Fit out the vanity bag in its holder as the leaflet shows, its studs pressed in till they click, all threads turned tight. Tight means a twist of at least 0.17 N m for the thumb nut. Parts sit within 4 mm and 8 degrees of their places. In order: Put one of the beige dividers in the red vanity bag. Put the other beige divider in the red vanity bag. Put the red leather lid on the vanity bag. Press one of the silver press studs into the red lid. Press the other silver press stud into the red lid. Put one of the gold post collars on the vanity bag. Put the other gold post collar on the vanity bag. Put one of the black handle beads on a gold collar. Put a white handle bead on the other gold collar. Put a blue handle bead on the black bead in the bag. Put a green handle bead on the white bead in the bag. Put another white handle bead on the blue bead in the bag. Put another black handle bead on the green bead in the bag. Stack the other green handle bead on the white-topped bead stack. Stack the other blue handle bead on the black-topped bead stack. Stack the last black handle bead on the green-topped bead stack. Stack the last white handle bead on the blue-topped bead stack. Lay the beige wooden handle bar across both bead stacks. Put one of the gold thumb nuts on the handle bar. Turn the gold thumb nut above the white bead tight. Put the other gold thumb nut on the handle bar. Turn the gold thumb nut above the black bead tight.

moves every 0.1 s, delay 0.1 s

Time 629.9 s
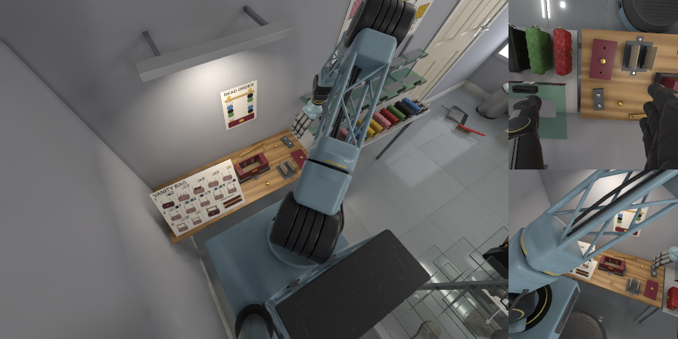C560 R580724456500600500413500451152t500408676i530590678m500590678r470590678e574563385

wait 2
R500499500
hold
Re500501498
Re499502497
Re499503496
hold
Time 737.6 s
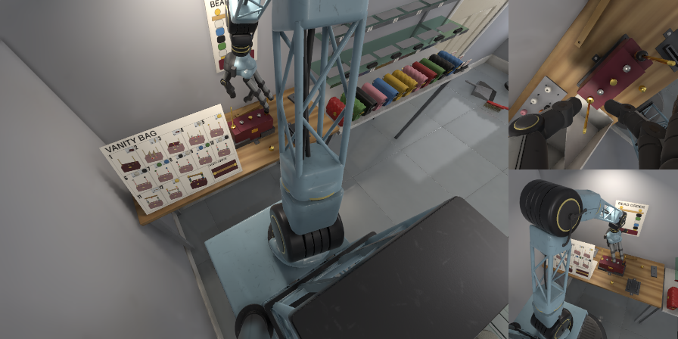C560 R483642422493600498594506466034t500470675i530622660m500527678r470624657e517509333

R439478497507496502500
R443486497507496502500
R447496498507496503500
R453508496506497503500e489503503
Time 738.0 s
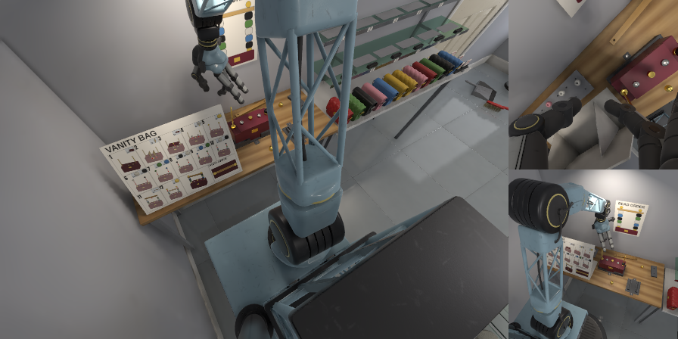C560 R456635421490599509596512473034t500470675i530622660m500527678r470625657e510508327

R457518493506498503500i500504496
R457527485505499503500
R455532476503500503500
R454534472501501501500i500503497
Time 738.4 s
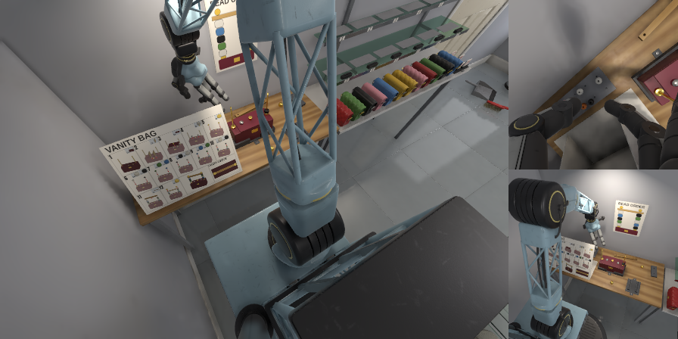C560 R437645416487598515595517475034t500470675i530622659m500527678r470624657e502510329

R454535471499502500500
R455538470497502499500
R458541470495501499500
R463543473494500498500e467522519
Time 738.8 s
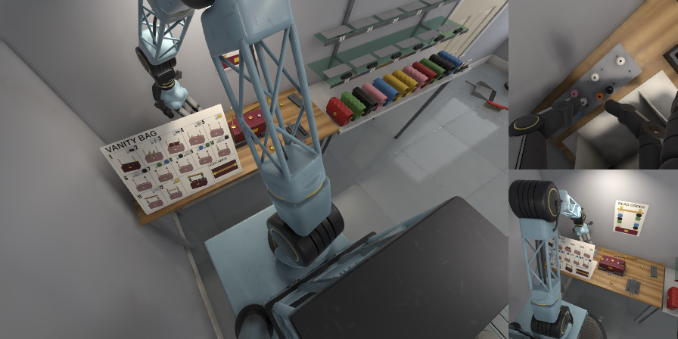C560 R418661403488599512595514473034t500470675i530621660m500527678r470624657e487517333

R469545477493499498500i500503497
R476540485494499498500
R484534492496499499500
R491526496i500503497
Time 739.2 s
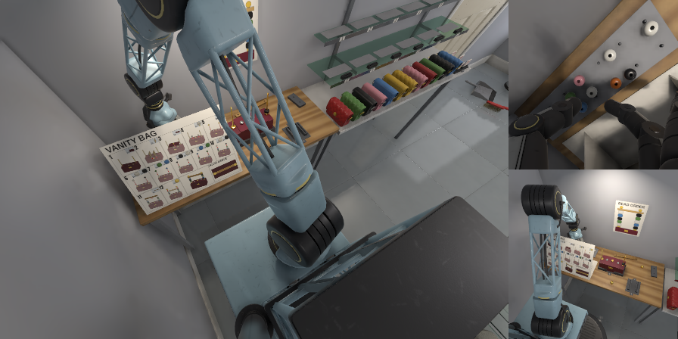C560 R407678396492600503596509473034t500470675i530620661m500527678r470624657e476527341

R497520498499500500500
R499511500
Ri500503497
hold
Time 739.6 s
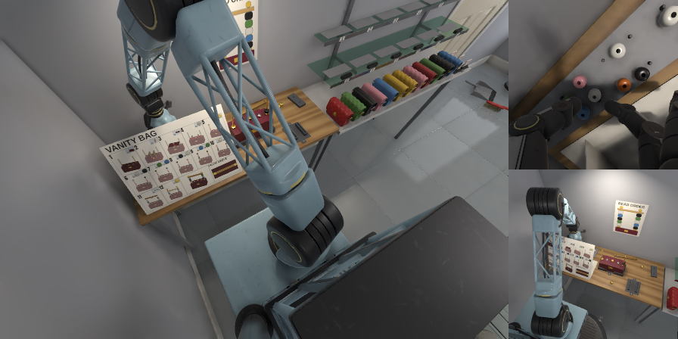C560 R406683395492600502596508473034t500470675i530619662m500527678r470624657e473530343

R501499500i500503497
Ri500503497
Ri500503497
R500505500
R500513500i500505496
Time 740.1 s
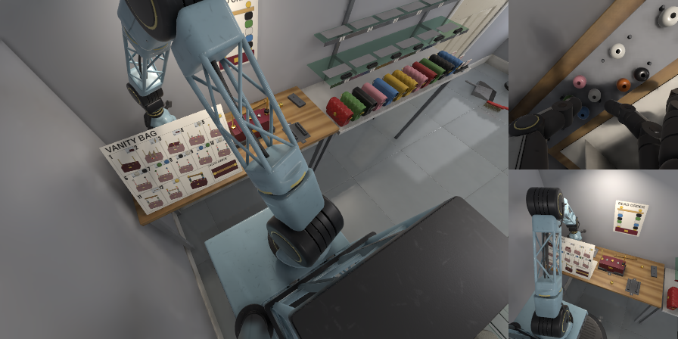C560 R406683395492600503596509473034t500470675i530616664m500527678r470624657e473530343

R500518500
R501517500
R501511500500500501500i500505496
R500505500i500505496
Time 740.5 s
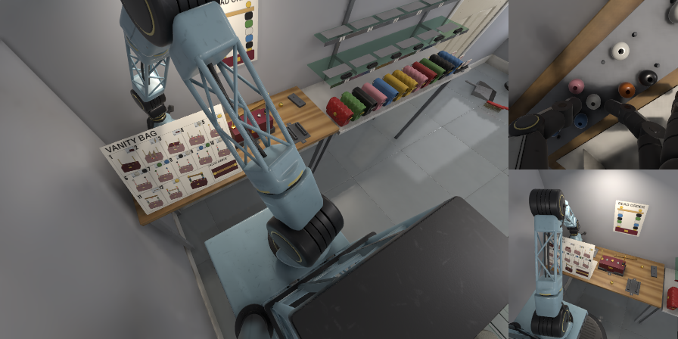C560 R406690395492600502596508473034t500470675i530621661m500527678r470624657e470533345

hold
R500500500
hold
Rt500502500m500497500
Rt500504500m500496500
hold
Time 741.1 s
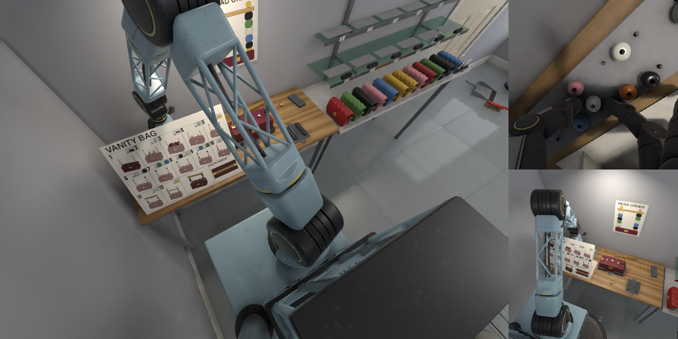C560 R406691396491600502596509473032t500471675i530623659m500526678r470624657e470534346

Rt500504500m500496500
Rt500504500m500496500
Rm500496500
Rt500504500m500496500
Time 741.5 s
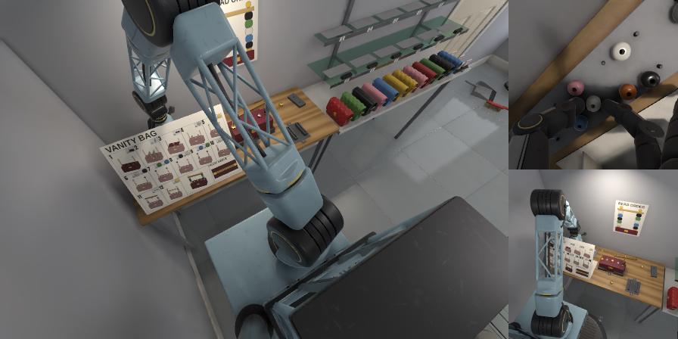C560 R406691396491600502596509473020t500477675i530623659m500520678r470624657e470534346

Rm500496500
Rt500499500m500499500
Rt500504499i500500499m500492497r500497502
Rt500509497i500496503m500484494r500493506
Rt500514495i500493506m500479491r500493506
R500496500i500493505m500481492r500492506
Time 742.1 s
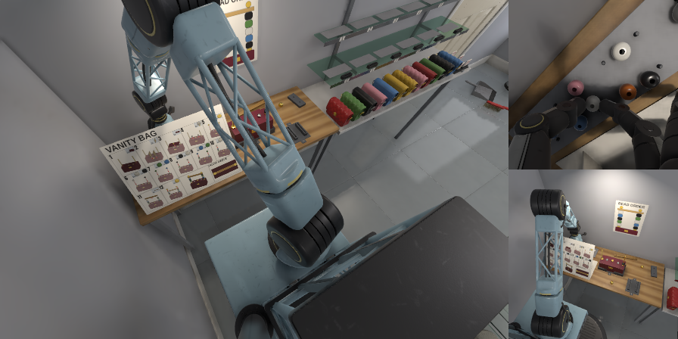C560 R406691396491600502596509473018t500477675i530619662m500518677r470622659e470534346

R500489500t500514495i500495504m500481492r500492506
R501484500t500514495i500495503r500492506
R502484500i500493504r500492505e510491496
R504483502501501500500i500495503r500492505
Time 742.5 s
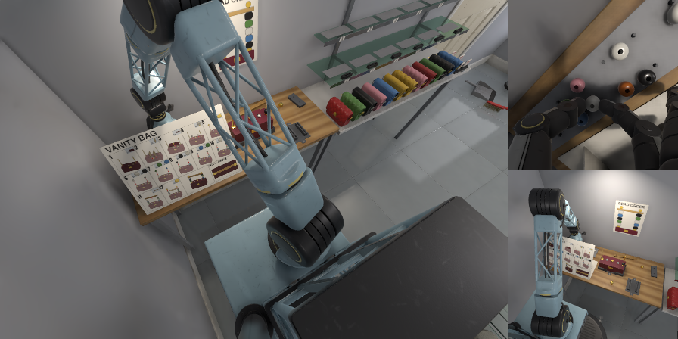C560 R406687396491600502596509473017t500478675i530612668m500518677r470612666e471532345

R507481503502501501500i500493504r500492505
R511473505503502502500i500493504r500492505
R518464511505503502500r500492504
R524456518505503502500i500495502
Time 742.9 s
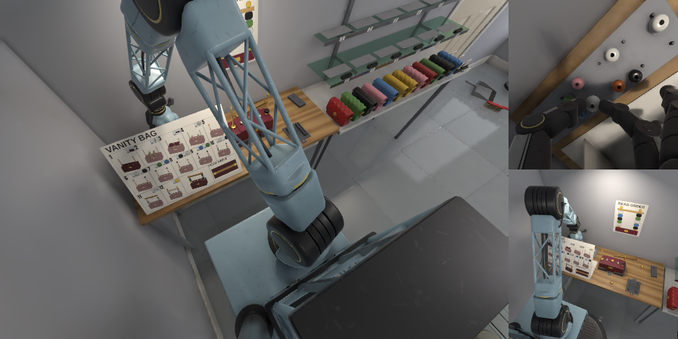C560 R410677397489599506595512471017t500478675i530602673m500518677r470602673e479523339

R527454524505502503500
R532456528505502503500i500497501r500496501
R537460527504502502500i500496502r500497501e535482489
R541462527
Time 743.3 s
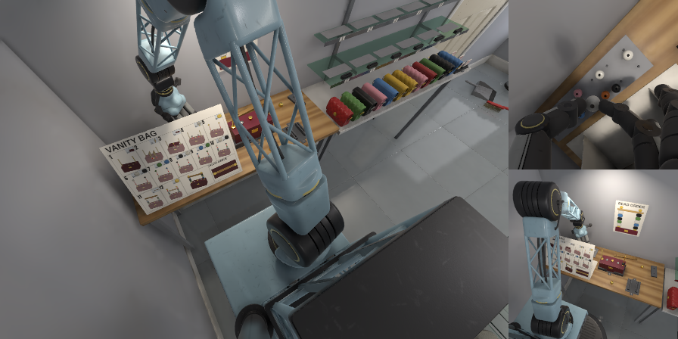C560 R422658408485598514593518469016t500478675i530598675m500518677r470595676e493514332

R544465528501500500500
R545467527500500500500
R543468524499501499500
R540471518497501498500
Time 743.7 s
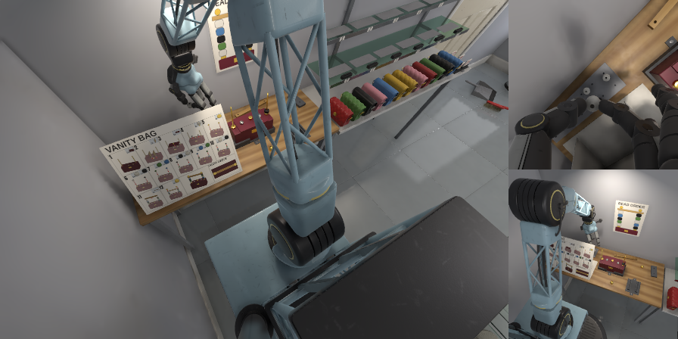C560 R441643419485598516593519468016t500478675i530595677m500518677r470594676e505510329

R537476509496502498500
R538481498495504498500
R543484487495507498500
R547488479495509498500
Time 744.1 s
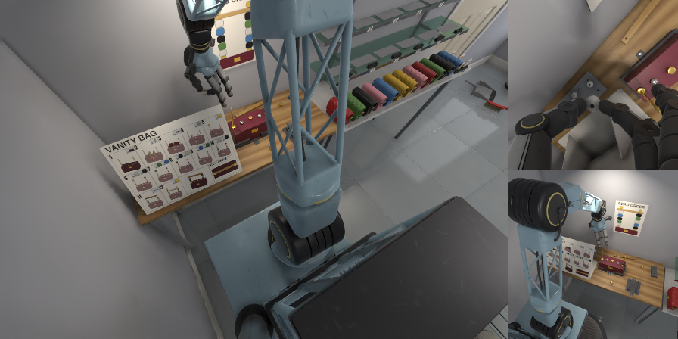C560 R457634421488599510592515463016t500478675i530594677m500518677r470594676e512506324

R547493474495509497500
R539500477495508497500
R528507483496506498500
R517512489498504499500
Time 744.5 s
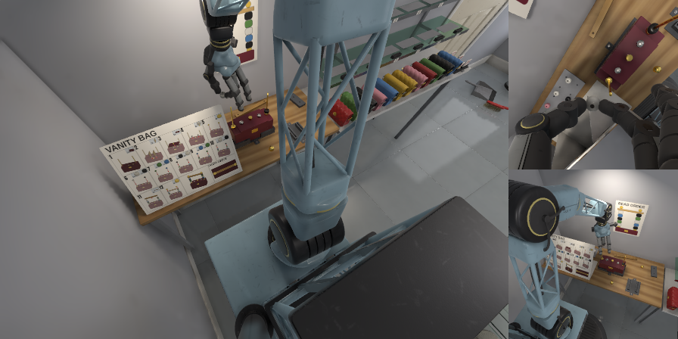C560 R474631412491599506587511452016t500478675i530595677m500518677r470594676e517503316

R509515494499502499500
R504513497
hold
hold
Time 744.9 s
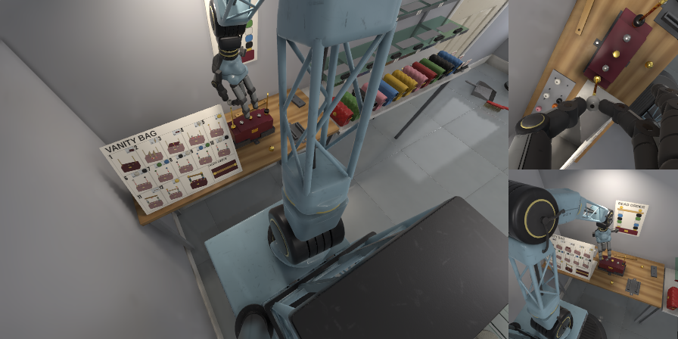C560 R479637409492600504586509449016t500478675i530594677m500518677r470594676e518503316

R500499500
hold
R500502501
R500506501
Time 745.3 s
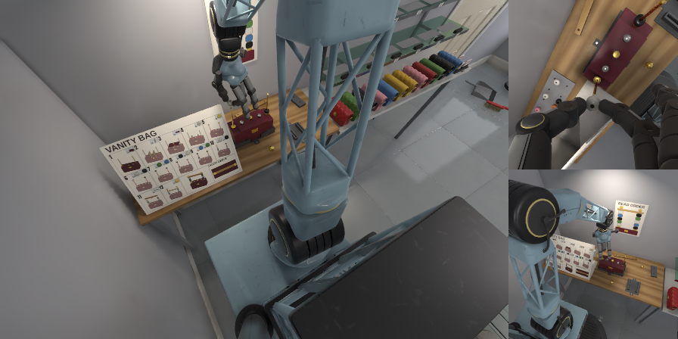C560 R479637409492600504586509449016t500478675i530594677m500518677r470594676e518503316

R499508501
R499508500500501500500
R500507500
R501507500
